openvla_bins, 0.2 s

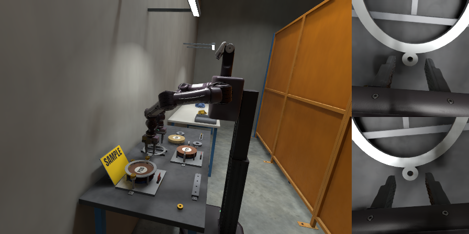R -142 201 1457, -7 96 25, -98 -12 18, 46. L -184 249 1264, -7 97 25, 98 12 -19, 46. Base. Camera 624, 7 -96 -25

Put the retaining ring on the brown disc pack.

128 128 128 128 128 128 107 127 128 127 128 128 128 106 128 128 128
